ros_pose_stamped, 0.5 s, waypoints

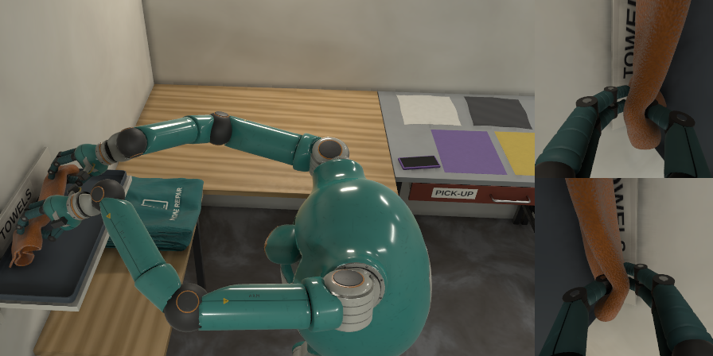R 733 -124 1231, 89 -3 -45, 45 -1 89, 2, tips 0 -14 146, 12 5 148, -12 6 147. L 746 66 1230, 90 -3 -44, -44 2 -90, 2, tips 0 20 144, 12 1 145, -12 2 146. Base. Camera 188 920 2074, 1 -78 -63, -100 -1 0
right_pose: {position: {x: 0.7329, y: -0.1242, z: 1.2310}, orientation: {x: 0.611, y: 0.592, z: 0.364, w: 0.378}}
right_gripper: {position: 0.0023}
right_thumb: {thumb_x: 0.0000, thumb_y: -0.0143, thumb_z: 0.1465}
right_index: {index_x: 0.0115, index_y: 0.0047, index_z: 0.1478}
right_middle: {middle_x: -0.0115, middle_y: 0.0056, middle_z: 0.1471}
left_pose: {position: {x: 0.7465, y: 0.0658, z: 1.2298}, orientation: {x: -0.587, y: 0.611, z: -0.383, w: 0.369}}
left_gripper: {position: 0.0016}
left_thumb: {thumb_x: 0.0000, thumb_y: 0.0201, thumb_z: 0.1436}
left_index: {index_x: 0.0115, index_y: 0.0012, index_z: 0.1452}
left_middle: {middle_x: -0.0115, middle_y: 0.0016, middle_z: 0.1461}
base: {forward: 0.0000, left: 0.0000, turn_left: 0.000}

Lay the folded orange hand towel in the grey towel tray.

right_pose: {position: {x: 0.7207, y: -0.1246, z: 1.2147}, orientation: {x: 0.632, y: 0.613, z: 0.328, w: 0.341}}
right_gripper: {position: 0.0000}
right_thumb: {thumb_x: 0.0000, thumb_y: 0.0146, thumb_z: 0.1309}
right_index: {index_x: 0.0115, index_y: -0.0173, index_z: 0.1356}
right_middle: {middle_x: -0.0115, middle_y: -0.0161, middle_z: 0.1361}
left_pose: {position: {x: 0.7354, y: 0.0667, z: 1.2128}, orientation: {x: -0.610, y: 0.628, z: -0.347, w: 0.337}}
left_gripper: {position: 0.0000}
left_thumb: {thumb_x: 0.0000, thumb_y: -0.0001, thumb_z: 0.1346}
left_index: {index_x: 0.0115, index_y: 0.0169, index_z: 0.1360}
left_middle: {middle_x: -0.0115, middle_y: 0.0188, middle_z: 0.1355}
base: {forward: -0.0001, left: 0.0000, turn_left: 0.000}
